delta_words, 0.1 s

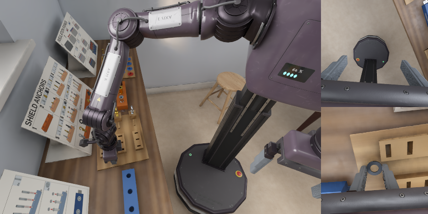R -171 708 325, 0 100 0, -22 0 98, 31. L 276 345 120, 0 100 0, -92 0 39, 110. Base. Camera 730, 4 75 67, 100 -5 0

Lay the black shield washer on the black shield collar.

R up 2 close 31 L right 0 tipaway 0
